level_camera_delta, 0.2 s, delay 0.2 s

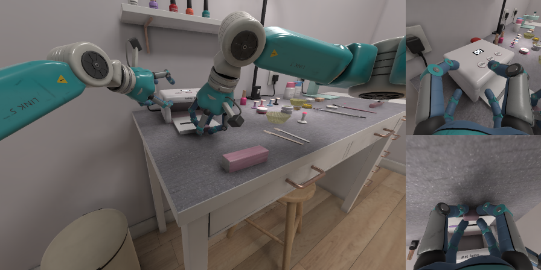R 3 144 374, -28 88 37, -88 -39 28, 25, tips 0 -20 121, 17 0 120, 0 18 120, -22 0 122. L -122 65 462, 38 31 87, 73 -68 -7, 70, tips 0 42 123, 41 0 123, 0 -42 123, -41 0 123. Camera 917, 0 41 91, 100 0 0

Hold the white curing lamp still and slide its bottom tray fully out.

R500500500501500500485t499509496i490501495m492487494r530500479 L497517511506500497515t500509500i509500500m500491500r490500500
